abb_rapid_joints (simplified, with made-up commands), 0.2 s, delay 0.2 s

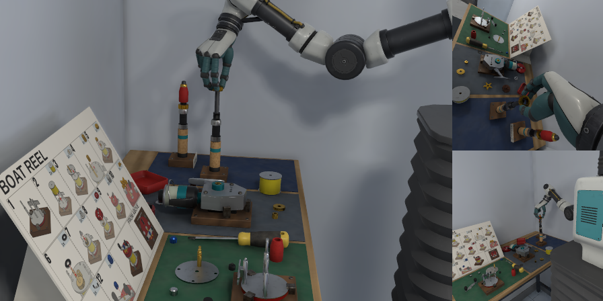R joints 59 12 63 44 -106 -57, 621 -237 1054, 0 0 -100, 41 91 0, 21, tips 15 27 124, 24 63 126, 6 63 125, -10 43 56, -22 42 51. Torso joints 396. Base. Camera 368 1145 1334, 15 -94 -31, -98 -17 4
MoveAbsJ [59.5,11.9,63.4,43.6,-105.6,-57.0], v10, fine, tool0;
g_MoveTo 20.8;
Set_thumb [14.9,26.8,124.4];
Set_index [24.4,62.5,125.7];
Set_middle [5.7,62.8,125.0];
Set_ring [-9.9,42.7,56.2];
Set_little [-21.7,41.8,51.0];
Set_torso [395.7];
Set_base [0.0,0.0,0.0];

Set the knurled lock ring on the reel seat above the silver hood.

MoveAbsJ [56.0,11.6,61.0,42.9,-101.0,-60.4], v150, fine, tool0;
g_MoveTo 6.1;
Set_thumb [15.2,37.8,121.6];
Set_index [22.4,56.5,123.7];
Set_middle [6.7,57.8,124.0];
Set_ring [-10.1,42.6,56.0];
Set_little [-21.2,41.3,51.3];
Set_base [-0.1,0.0,0.0];
